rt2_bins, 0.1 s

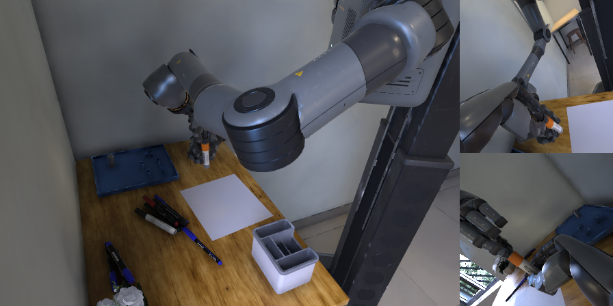R 437 6 91, -27 96 -10, 96 27 -5, 12, tips 17 31 123, 25 59 125, 6 60 124, -14 43 56. L 440 18 172, -5 -12 -99, 42 90 -13, 6, tips 17 -30 123, 25 -60 125, 6 -44 68, -13 -41 60. Base. Camera 306 766 625, 6 -83 -56, -99 -11 5

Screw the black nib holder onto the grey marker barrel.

0 128 128 128 128 128 128 255 128 128 128 128 128 128 128 128 128 128 128 128 128 128 128 127 126 114 255 128 128 128 128 128 128 128 128 128 128 128 128 128 128 128
